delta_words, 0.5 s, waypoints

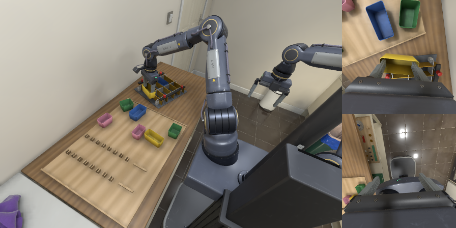R 498 411 581, 0 100 0, 90 0 -43, 110. L -48 570 771, 0 100 -1, -59 0 81, 71. Base. Camera 695, 10 70 71, 99 -15 0

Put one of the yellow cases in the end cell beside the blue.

R right 0 tipaway 0 L right 54 down 2 away 118 tipaway 1 ccw 5 open 2 B500500500
